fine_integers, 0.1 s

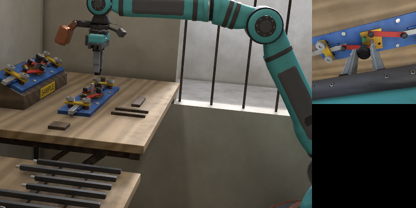R 894 168 112, 0 0 -100, -11 99 0, 28. Camera 250 1839 447, 24 -94 -24, -96 -26 7
89379,16834,11198,-1729,31358,-14,2811

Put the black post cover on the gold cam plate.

90104,19401,9725,-1720,31336,74,0
